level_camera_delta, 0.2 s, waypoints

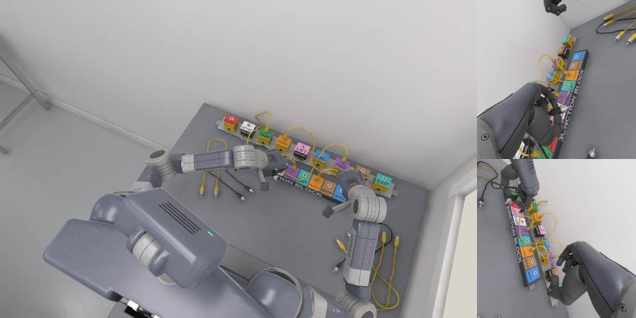R 322 1009 440, 23 96 14, -23 -9 97, 11, tips 17 29 106, 18 65 108, 6 43 74, -10 40 66, -21 39 59. L 96 1087 545, -3 100 9, -93 1 -38, 3, tips 18 -34 106, 20 -58 108, 6 -45 62, -10 -43 56, -22 -42 51. Base. Camera 1236, -3 87 49, 100 3 0

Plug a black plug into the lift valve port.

R500500500500500500499t500501500i500500500m500500501r500500500l500500500 L518488522516504505497t501491496i500510494m500500500r500500500l500500500 B500500500
